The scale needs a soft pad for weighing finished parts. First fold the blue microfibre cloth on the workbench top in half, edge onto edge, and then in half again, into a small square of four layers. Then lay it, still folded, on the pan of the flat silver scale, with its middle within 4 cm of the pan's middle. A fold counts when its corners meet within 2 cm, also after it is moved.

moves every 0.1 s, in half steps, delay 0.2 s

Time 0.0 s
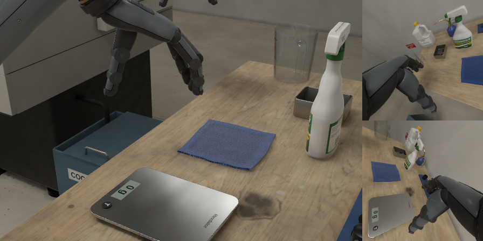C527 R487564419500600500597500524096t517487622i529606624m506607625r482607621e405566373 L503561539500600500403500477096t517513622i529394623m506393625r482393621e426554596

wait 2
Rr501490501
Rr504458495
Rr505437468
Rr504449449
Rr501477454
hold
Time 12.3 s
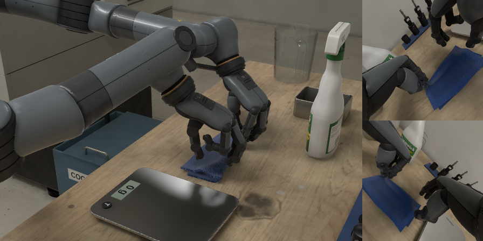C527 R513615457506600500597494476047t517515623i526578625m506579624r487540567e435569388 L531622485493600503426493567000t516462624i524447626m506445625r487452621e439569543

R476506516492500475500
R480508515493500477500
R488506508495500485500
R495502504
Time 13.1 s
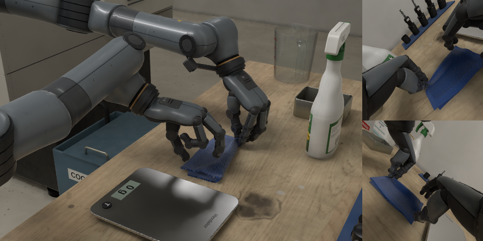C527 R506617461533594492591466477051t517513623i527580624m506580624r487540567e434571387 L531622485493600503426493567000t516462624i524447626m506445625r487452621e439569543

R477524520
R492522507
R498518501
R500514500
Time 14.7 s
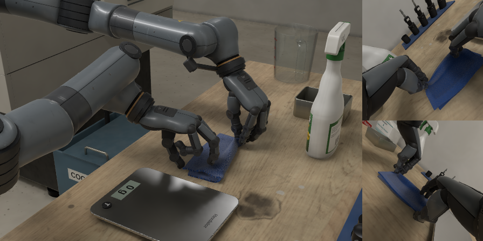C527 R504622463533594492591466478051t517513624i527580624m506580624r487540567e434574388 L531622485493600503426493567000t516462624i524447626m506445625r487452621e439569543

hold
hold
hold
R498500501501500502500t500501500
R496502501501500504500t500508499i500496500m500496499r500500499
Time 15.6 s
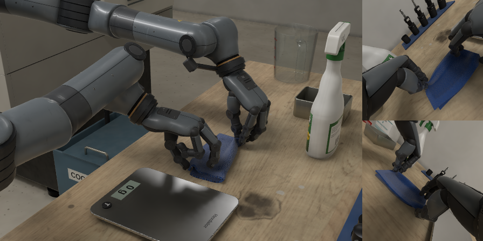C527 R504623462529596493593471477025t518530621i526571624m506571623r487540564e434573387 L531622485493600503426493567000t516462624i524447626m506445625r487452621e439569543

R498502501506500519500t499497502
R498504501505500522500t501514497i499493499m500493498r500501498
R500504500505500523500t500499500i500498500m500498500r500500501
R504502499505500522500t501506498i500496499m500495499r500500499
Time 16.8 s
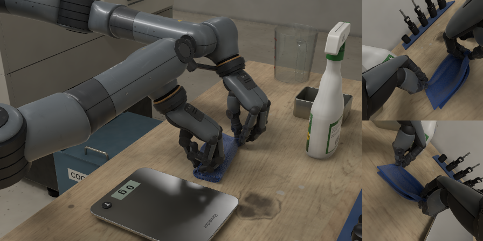C527 R506624462491600502597509476000t518543619i525561623m506559621r487541561e437572390 L531622485493600503426493567000t516462624i524447626m506445625r487452621e439569543

R504500499502500506500t503525487i499484494m500487494
Rt503525488m500487495r500501498
R500500500t503522489i499485495m500488495r500501499
Rt503524488i499484494m500487494r500501499
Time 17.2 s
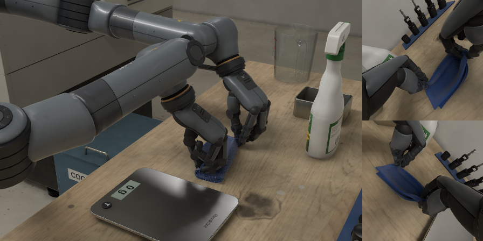C527 R507623461485599504596515476000t518543620i525561624m506558623r487542557e438573391 L531622485493600503426493567000t516462624i524447626m506445625r487452621e439569543

Rt503526486i499482493m500486493
R500500500t504527485
R500492500m500486493e501504502
R500482500t504528485
R502474499
R504470499i498482493
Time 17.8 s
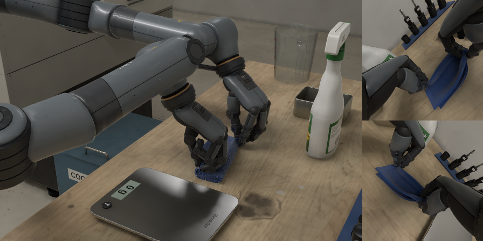C527 R507622461485599504596515476000t518543621i525560624m506557623r486542557e438573391 L531622485493600503426493567000t516462624i524447626m506445625r487452621e439569543

R504480499m500485493
Ri498481493
hold
Rt504529484i498481492m500485492
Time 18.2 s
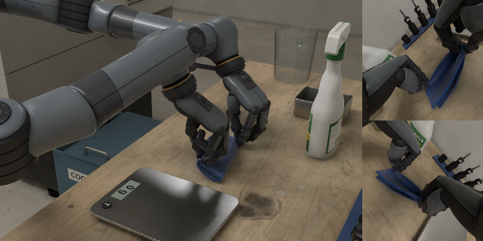C527 R508618461485599504596515476000t518543621i525560624m506557623r486542557e439571391 L531622485493600503426493567000t516462624i524447626m506445625r487452621e439569543

R498502501
R496514501i498481492m500485492
R494526502
R496528501
R498522501499500498500
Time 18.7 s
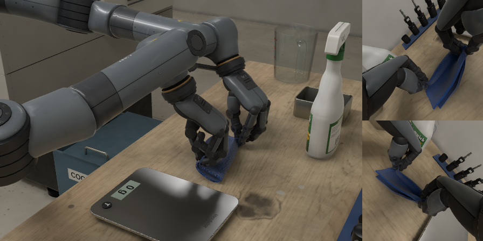C527 R507620461485599504596515476000t518542621i525560624m506556623r486542557e439572391 L531622485493600503426493567000t516462624i524447626m506445625r487452621e439569543

R494512502495500485500t502521491i499485495m500489495r500499502
R489506504493500473500t500504499i500494499m500498499r500498506
R489502504494500475500t499489502i500503500m500506501r500498507
R490504501495500483500t499490502i500501500m500504501r500499506
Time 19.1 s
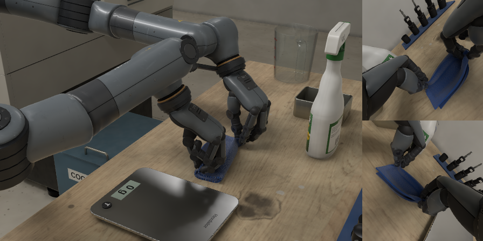C527 R506624461496600501597504476000t518542622i525560625m506557624r487541559e437572390 L531622485493600503426493567000t516462624i524447626m506445625r487452621e439569543

R492504500497500490500t499484502i501507500m500510501r500500505
R492502502498500492500i501508500m500510501
R492500502495500485500t500494500i501508499m500510500
R494498500492500475500t500500499i500504500
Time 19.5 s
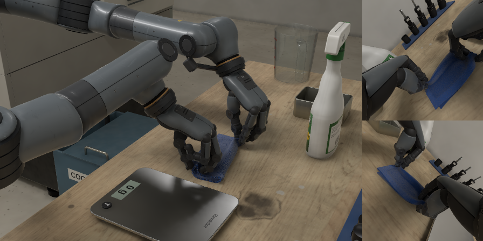C527 R505624462505600499597495476019t517529624i525564625m506564624r487540566e436572388 L531622485493600503426493567000t516462624i524447626m506445625r487452621e439569543

R496496501493500473500t500499500i500503500m500506500
R496494501494502475500i500500501m500501500
R498496501495502485500i500499500m500498500
Rm500496500
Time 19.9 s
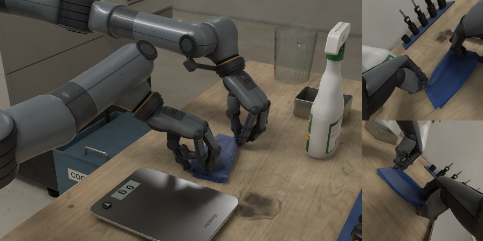C527 R504623462525597494594475476031t517525624i526571625m506573625r487540567e434572387 L531622485493600503426493567000t516462624i524447626m506445625r487452621e439569543

hold
hold
R502500499502504506500t500498500i500502500m500502500
R506500498504506511500t500497500i500503500m500503500
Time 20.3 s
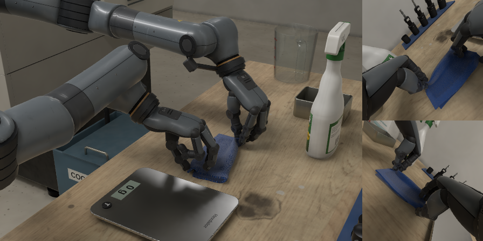C527 R504623462527596493593472476029t517524624i526569625m506569624r487540567e434573387 L531622485493600503426493567000t516462624i524447626m506445625r487452621e439569543

R508500498504506511500t500496500i500504500m500504500
R508500498502506508500t500498500i500502500m500502500
R507500496502506506500t500495500i500505500m500504500
R505500496501504504500t500498500i500502500m500502500
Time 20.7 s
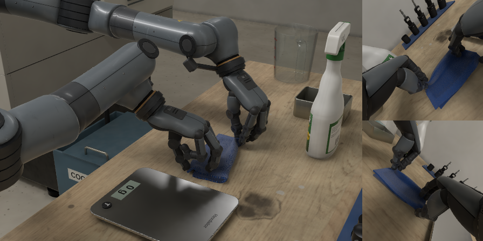C527 R506623461519598494594480471036t517521624i526573625m506573625r487540567e436573389 L531622485493600503426493567000t516462624i524447626m506445625r487452621e439569543

R505500496501504504500t500494500i501506500m500506500
R506500498501504504500t500498500i500501500m500502500e501510504
R506500498501504502500t500494500i501505500m500506500
R503500497m500504500
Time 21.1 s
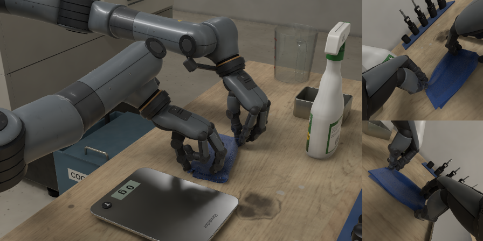C527 R507623460516599494593483468045t517516624i526578625m506578625r487540567e436574390 L531622485493600503426493567000t516462624i524447626m506445625r487452621e439569543

R502500499
hold
R500500500
hold
R498498501
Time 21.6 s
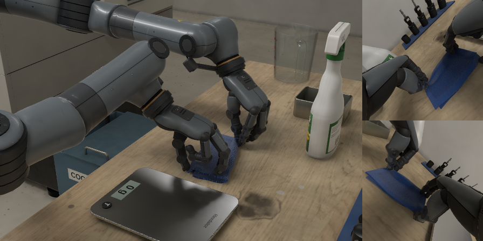C527 R507623460516599494593483467053t516512624i527581625m506582625r487540567e436575390 L531622485493600503426493567000t516462624i524447626m506445625r487452621e439569543

R496488501
R492474500501500502500t500504500i500497500m500497500
R483456486502494508500t500506500i500495500m500495500
R475446468504488513500m500495500
R470458459504486513500t500505500i500496500m500495500
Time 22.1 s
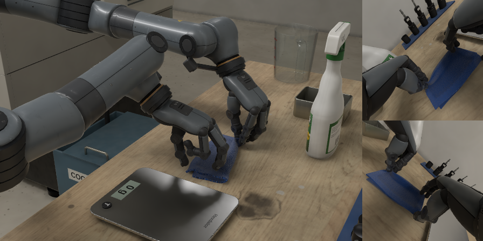C527 R506620460514599495593485467050t517514624i527579625m506580625r487540567e436573390 L531622485493600503426493567000t516462624i524447626m506445625r487452621e439569543

R473478462506488511500t501513498i500494500m500494499r500500499
R485490478502492508500t500501500i500498500m500498500r500499500
R496496493501498504500t501509498i500495499m500495499r500500499
Rt500495500i500501500m500501500r500500501
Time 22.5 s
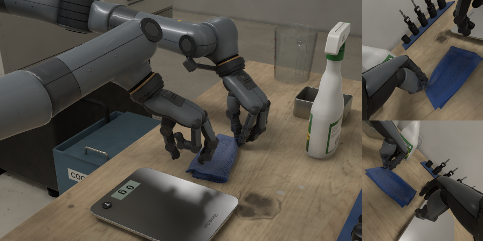C527 R500612452506600499597494476033t517524623i526573625m506573624r487540566e428562382 L531622485493600503426493567000t516462624i524447626m506445625r487452621e439569543

hold
hold
L497480497499500498500
L494458495499500496500
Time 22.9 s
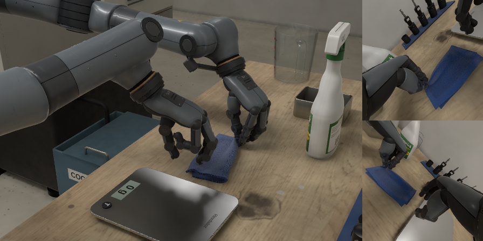C527 R500612452505600499597495476037t517520623i526573625m506574624r487540567e427560381 L531622485493600503426493567000t516462624i524447626m506445625r487452621e439569543

L489438493
L485426486499500498500
L482422483499500496500e507470523
L479424479
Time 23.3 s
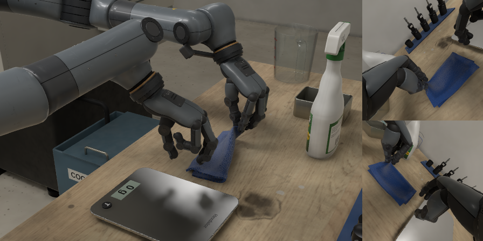C527 R500612452505600499597495476038t517520623i526573625m506574624r487540567e427560381 L530612483495600502426495567000t516462624i524447626m506445625r487452621e439567547

L479424479497500499500
L478426478497500499500
L479424479499502498500
L479428481499502498500
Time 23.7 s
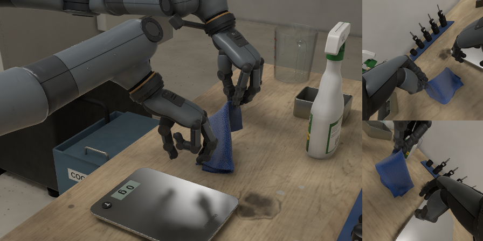C527 R500612452505600499597495476038t517520623i526573625m506574624r487540567e427560381 L525593478498600501425498566000t516462624i524447626m506445625r487452621e440560551

L485442486499500496500
L492462494
L497482499
hold
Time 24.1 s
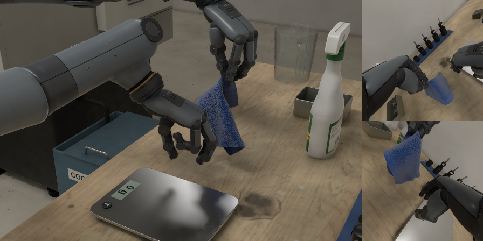C527 R500612452505600499597495476038t517520623i526573625m506574624r487540567e427560381 L522581475500600500426500567000t516462624i524446626m506445625r487452621e441556551

hold
hold
hold
hold
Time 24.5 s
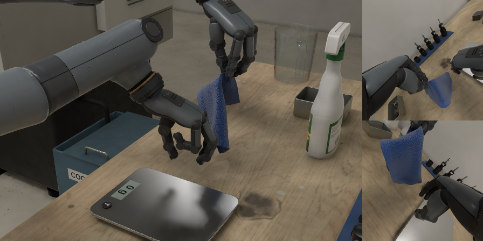C527 R500612452505600499597495476038t517520623i526573625m506574624r487540567e427560381 L522580475500600500426500567000t516462624i524446626m506445625r487452621e441555551

hold
hold
hold
hold
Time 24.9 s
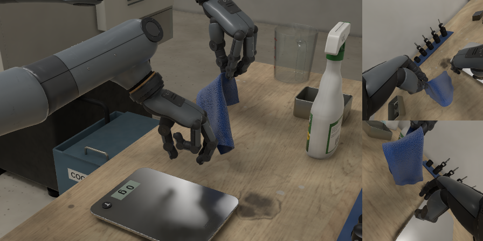C527 R500612452505600499597495476038t517520623i526573625m506574624r487540567e427560381 L522580475500600500426500567000t516462624i524446626m506445625r487452621e441555551

hold
hold
hold
hold
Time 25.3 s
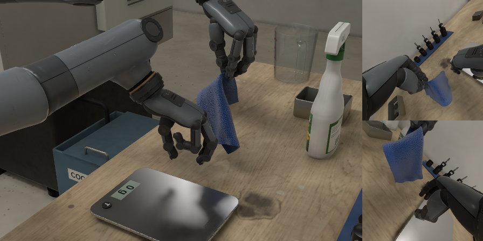C527 R500612452505600499597495476038t517520623i526573625m506574624r487540567e427560381 L522580475500600500426500567000t516462624i524446626m506445625r487452621e441555551

hold
hold
hold
hold
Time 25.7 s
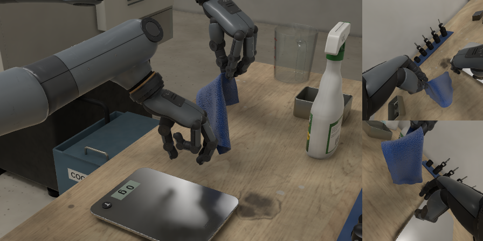C527 R500612452505600499597495476038t517520623i526573625m506574624r487540567e427560381 L522580475500600500426500567000t516462624i524446626m506445625r487452621e441555551

hold
hold
hold
hold
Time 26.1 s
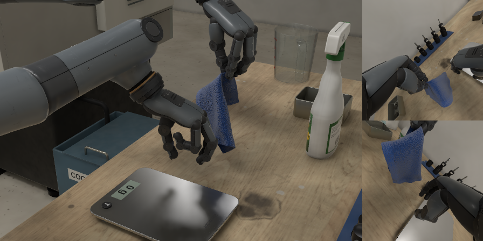C527 R500612452505600499597495476038t517520623i526573625m506574624r487540567e427560381 L522580475500600500426500567000t516462624i524446626m506445625r487452621e441555551

hold
hold
hold
hold
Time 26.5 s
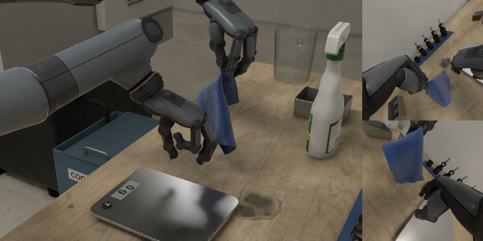C527 R500612452505600499597495476038t517520623i526573625m506574624r487540567e427560381 L522580475500600500426500567000t516462624i524446626m506445625r487452621e441555551

hold
hold
hold
hold
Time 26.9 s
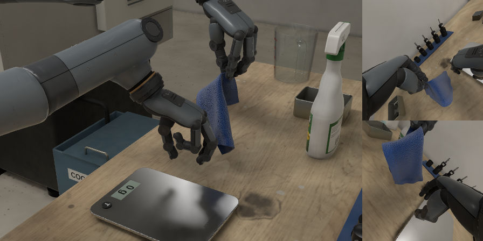C527 R500612452505600499597495476038t517520623i526573625m506574624r487540567e427560381 L522580475500600500426500567000t516462624i524446626m506445625r487452621e441555551

hold
hold
hold
hold
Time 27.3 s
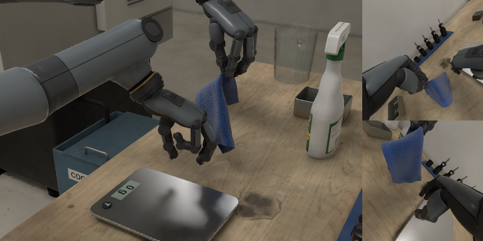C527 R500612452505600499597495476038t517520623i526573625m506574624r487540567e427560381 L522580475500600500426500567000t516462624i524446626m506445625r487452621e441555551

hold
hold
hold
hold
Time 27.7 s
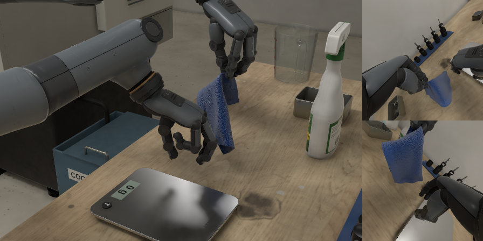C527 R500612452505600499597495476038t517520623i526573625m506574624r487540567e427560381 L522580475500600500426500567000t516462624i524446626m506445625r487452621e441555551

hold
hold
hold
hold
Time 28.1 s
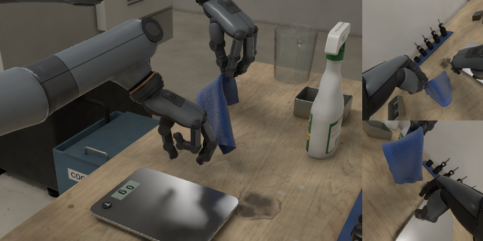C527 R500612452505600499597495476038t517520623i526573625m506574624r487540567e427560381 L522580475500600500426500567000t516462624i524446626m506445625r487452621e441555551

hold
hold
hold
hold
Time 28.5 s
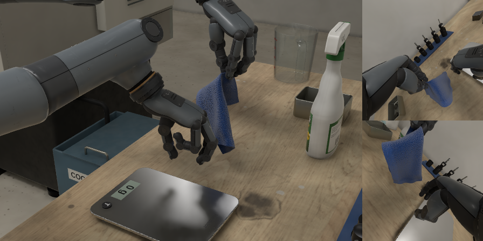C527 R500612452505600499597495476038t517520623i526573625m506574624r487540567e427560381 L522580475500600500426500567000t516462624i524446626m506445625r487452621e441555551

hold
hold
hold
hold
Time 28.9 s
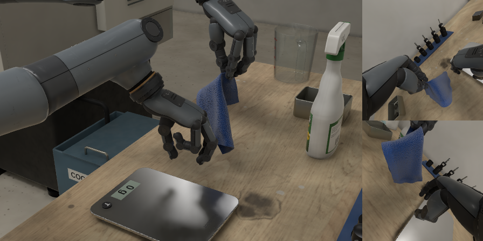C527 R500612452505600499597495476038t517520623i526573625m506574624r487540567e427560381 L522580475500600500426500567000t516462624i524446626m506445625r487452621e441555551

hold
hold
hold
hold
R480484475501500504500 L473498502501500504500
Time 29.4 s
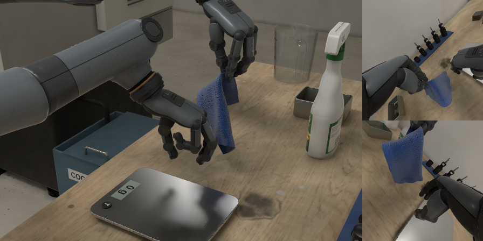C527 R500612452505600499597495476038t517520623i526573625m506574624r487540567e427560381 L522580475500600500426500567000t516462624i524446626m506445625r487452621e441555551

R460468452502500506500 L449500504502500506500
R455464451501500504500e433400481 L439500505501500504500e497510543
R458470461 L440500502
R464474465499498503500 L446504502
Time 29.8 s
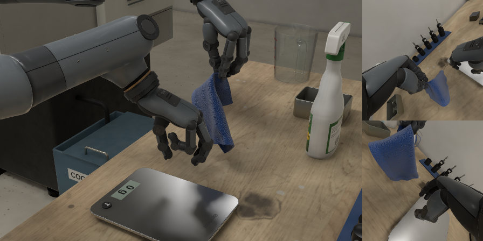C527 R495608445503600500597497476038t517520623i526574625m506574624r487540567e417546377 L515580475498600501426497567000t516462624i524447626m506445625r487452621e440557558

R466474467e434346550 L442512504
R464474465500500500500e430376556 L431520507
R472478471 L445528511
R486490483 L483536514
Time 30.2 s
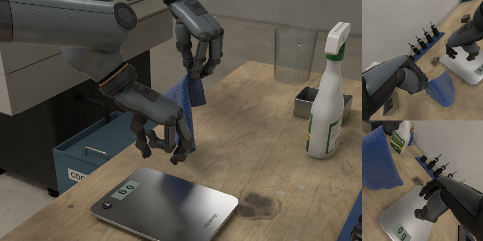C527 R487603437501600499597499476038t517520623i526574625m506574624r487540567e403515386 L502582476497600501425497567000t516462624i524447626m506445625r487452621e439561567

R504502499 L522546516
R516508510 L547556523
R522510523 L556558526501500502500
R526512536 L557558528
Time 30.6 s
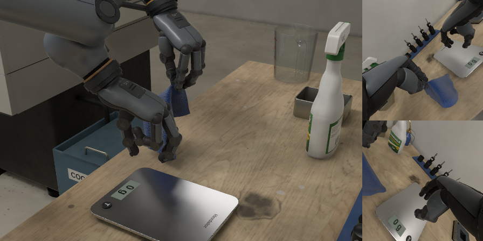C527 R484601435502600500597498476038t517520623i526574625m506574624r487540567e400512388 L498589479498600501425497567000t516462624i524447626m506445625r487452621e437565570

R531512538 L559556528
R534514535e565658459 L562556524
R537516537500502500500 L564558522
R537514543 L561556521
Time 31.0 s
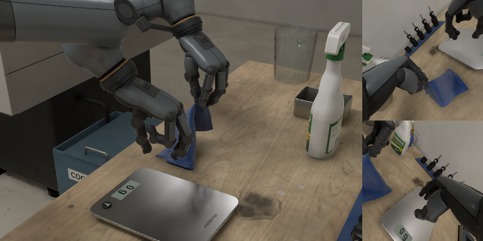C527 R489603442502600499597498476038t517520623i526574625m506574624r487540567e411531379 L511602485496600501426496567000t516462624i524447626m506445625r487452621e437569568

R535516545 L555552522
R536516547e558560530 L551546522
R537518545e555544535 L543542516499500498500
R537518545 L534534508
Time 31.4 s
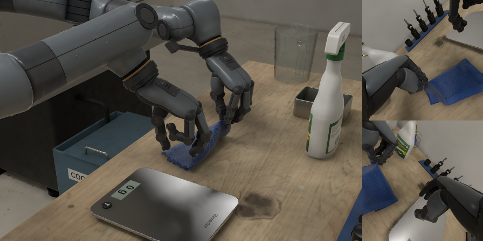C527 R498606450502600499597498476038t517520623i526574625m506574624r487540567e425557380 L524614490496600502426496567000t516462624i524447626m506445625r487452621e438571560

R534518542 L522522504
R529516539 L509508503
R521516533
R514512523
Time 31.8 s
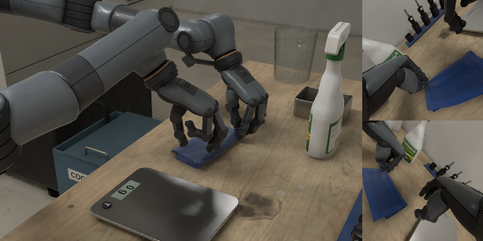C527 R507611461501600499597498476038t517520623i526574625m506574624r487540567e438568389 L532622492496600501426496567000t516462624i524447626m506445625r487452621e439571552

R508508512
hold
hold
hold
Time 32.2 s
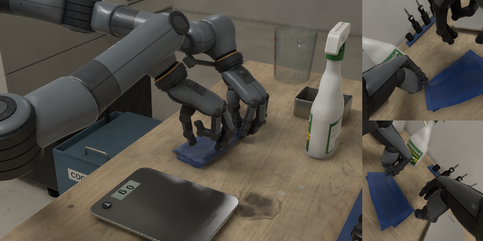C527 R509613465502600499597498476038t517520623i526574625m506574624r487540567e441570392 L532622492497600501426497567000t516462624i524447626m506445625r487452621e439571552

hold
R483500520501506502500t500504500i500495500m500496500
R463502543501514502500
R450508560500516500500m500496500
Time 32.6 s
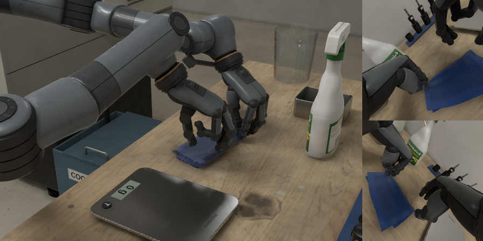C527 R509613465502600499597498476038t517520623i526574625m506574624r487540567e441570392 L532622492497600501426497567000t516462624i524447626m506445625r487452621e439571552

R445516564500516500500t500502500m500499500r500500499
R456528552501516502500t501513498i500494499m500495499r500500498e531502538
R471540534501514502500t500502500i500499500m500499500r500500499e526488530
R486536515t500507499i500496499m500496499r500500499e513492515
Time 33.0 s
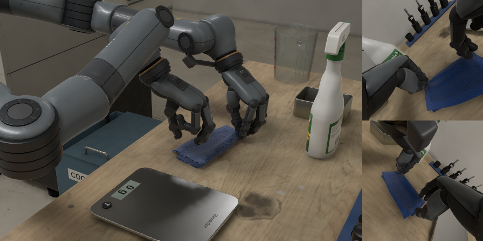C527 R499615476501600500594499465029t517523623i525569625m506570624r487540567e446575400 L532622492497600501426497567000t516462624i524447626m506445625r487452621e439571552

R495528504t499495501i500503500m500501501r500500501e502504506
R499520498e496510501
R500514500i500503501m500502501e498506501
R500506500e500500500
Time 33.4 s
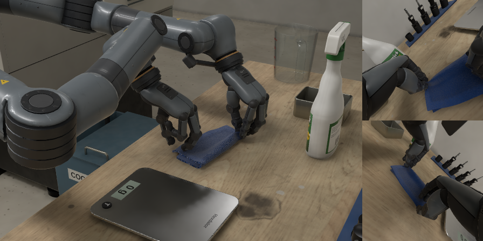C527 R495622481500600500591499459020t517530622i525565624m506566624r487540566e450574404 L532622492497600501426497567000t516462624i524447626m506445625r487452621e439571552

Re500500500
hold
Ri500502500m500502500
R500504500500500500500
